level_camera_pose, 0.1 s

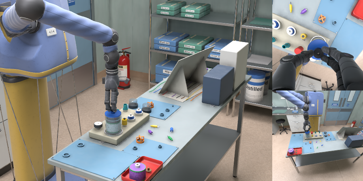R -119 906 1989, 0 100 0, -17 0 -99, 21, tips 0 -22 176, 15 21 178, -15 21 177. Base. Camera 1052, 0 38 92, 100 0 0
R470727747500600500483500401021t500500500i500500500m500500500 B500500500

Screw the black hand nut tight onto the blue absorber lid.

R470726747500600500442500418006t500526488i500478492m500481493
